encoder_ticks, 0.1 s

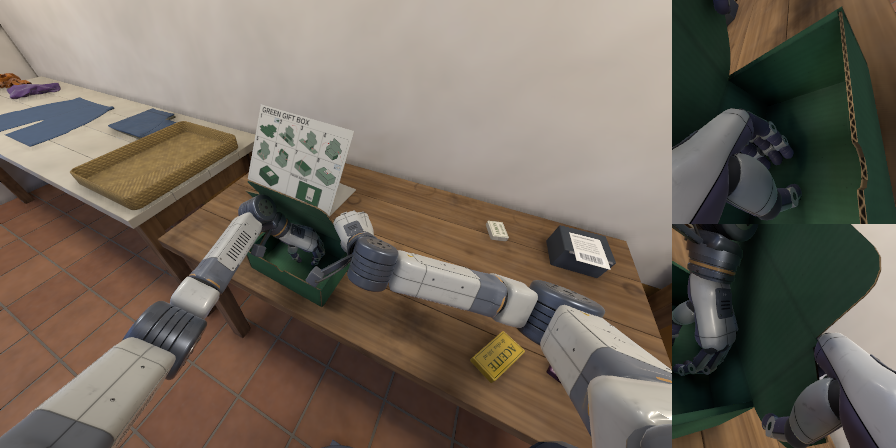R joints 45 34 -66 122 -2 -84 53, 552 -95 158, 43 -17 -89, 89 24 39, 43, tips 15 17 124, 21 76 126, 4 76 125, -13 76 121, -27 78 109. L joints 48 5 -35 54 64 -80 -79, 611 19 18, 8 -2 -100, 16 99 -1, 29, tips 12 -24 124, 21 -68 125, 4 -69 125, -13 -69 122, -27 -72 109. Torso joints 705. Base. Head -7 45. Camera 129 -9 640, 71 -9 -70, -12 -99 0
2560,2435,1300,3431,2023,1096,2656,43,15,17,124,21,76,126,4,76,125,-13,76,121,-27,78,109,2591,2109,1648,2659,2777,1133,1155,29,12,-24,124,21,-68,125,4,-69,125,-13,-69,122,-27,-72,109,705,0,0,2048,1967,2557

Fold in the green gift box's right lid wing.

2541,2493,1315,3453,2034,1129,2654,43,15,17,124,21,76,125,4,76,125,-13,76,121,-27,78,109,2590,2102,1647,2630,2778,1138,1144,29,15,-26,125,20,-69,126,4,-68,125,-13,-70,122,-28,-72,109,705,0,0,2048,1967,2557
